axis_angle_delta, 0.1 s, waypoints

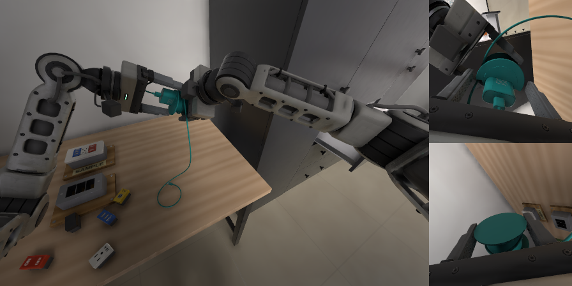R 510 134 420, 52 65 -55, -71 -2 -70, 78. L 491 162 439, 47 -76 -45, 13 57 -81, 92. Base. Head 6 42. Camera 123 8 625, 74 7 -67, 10 -100 0

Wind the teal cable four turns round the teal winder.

right position: 0.0 -0.1 0.0; rotation: 0.24 -0.82 0.52 0.4; gripper: 6.8
left position: 0.0 0.0 0.0; rotation: -0.46 0.78 0.43 0.3; gripper: 3.9
base: 0.0 0.0 0.0
head: -0.1 0.0
